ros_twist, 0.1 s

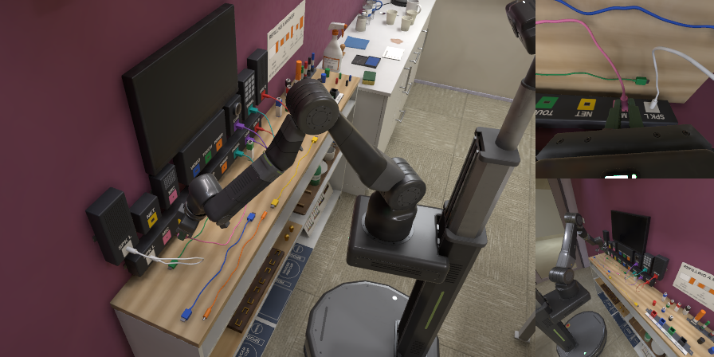R 660 231 107, 42 0 -91, -1 100 -1, 11. Base. Camera 202 1004 1113, 18 -72 -67, -97 -25 0

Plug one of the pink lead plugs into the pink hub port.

twist: {linear: {x: 0.018, y: -0.004, z: -0.076}, angular: {x: 0.00, y: 0.01, z: -0.40}}
gripper: {position: 0.000}
cmd_vel: {linear: {x: 0.000, y: 0.000}, angular: {z: 0.00}}
